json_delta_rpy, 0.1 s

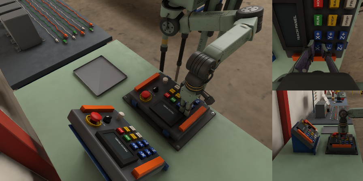R 534 360 73, 0 1 -100, -100 2 0, 19. Base. Camera 962 545 716, -41 -49 -77, -74 67 -3

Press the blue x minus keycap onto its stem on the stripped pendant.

{"arm": {"position": {"x": -0.1, "y": -0.3, "z": -2.8}, "grip": 0.00}}
